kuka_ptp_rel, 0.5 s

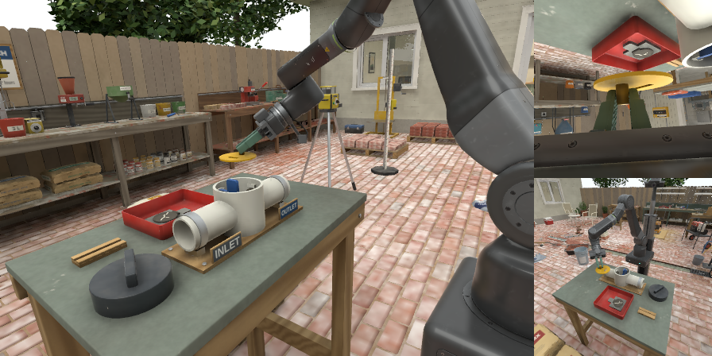R joints 14 41 70 61 58 85, 693 -14 168, 51 64 -57, -79 62 0, 14. Torso joints 446. Base. Camera 71 542 332, 66 -69 -29, -73 -68 -5

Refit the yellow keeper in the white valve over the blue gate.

PTP_REL {A1 -7.33, A2 -11.79, A3 19.18, A4 6.83, A5 -11.81, A6 -3.13}
GRIP(0.0)
